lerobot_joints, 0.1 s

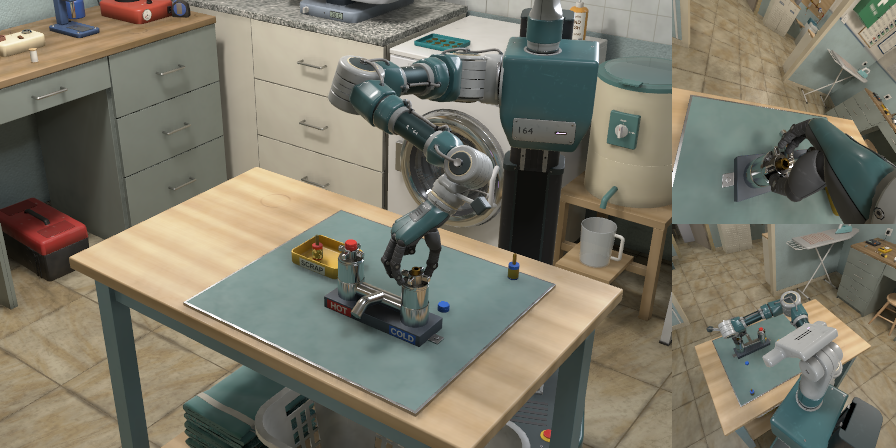R joints 104 35 -111 96 68 -94 119, 595 -179 137, -1 0 -100, 51 -86 -1, 40, tips 15 21 124, 24 76 125, 6 76 125, -9 40 65, -21 39 59. Torso joints 673. Base. Camera 2014 59 1001, -85 -23 -47, -26 97 -1
{"j1.pos": 104.3, "j2.pos": 35.4, "j3.pos": -111.3, "j4.pos": 96.0, "j5.pos": 68.0, "j6.pos": -94.0, "j7.pos": 119.2, "grip.pos": 42, "thumb_x.pos": 15.3, "thumb_y.pos": 21.1, "thumb_z.pos": 124.3, "index_x.pos": 23.7, "index_y.pos": 76.4, "index_z.pos": 125.2, "middle_x.pos": 6.1, "middle_y.pos": 75.6, "middle_z.pos": 125.2, "ring_x.pos": -9.5, "ring_y.pos": 40.3, "ring_z.pos": 65.2, "little_x.pos": -21.5, "little_y.pos": 39.1, "little_z.pos": 58.9, "t1.pos": 672.6, "forward.pos": 0.0, "left.pos": 0.0, "turn_left.pos": 0.0}

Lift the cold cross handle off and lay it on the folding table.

{"j1.pos": 104.4, "j2.pos": 35.4, "j3.pos": -111.2, "j4.pos": 96.1, "j5.pos": 68.0, "j6.pos": -94.0, "j7.pos": 119.2, "grip.pos": 42, "thumb_x.pos": 15.3, "thumb_y.pos": 20.8, "thumb_z.pos": 124.1, "index_x.pos": 23.7, "index_y.pos": 73.7, "index_z.pos": 125.2, "middle_x.pos": 6.1, "middle_y.pos": 73.3, "middle_z.pos": 125.0, "ring_x.pos": -9.5, "ring_y.pos": 39.9, "ring_z.pos": 65.4, "little_x.pos": -21.1, "little_y.pos": 39.1, "little_z.pos": 59.2, "t1.pos": 672.6, "forward.pos": -0.1, "left.pos": 0.0, "turn_left.pos": 0.0}
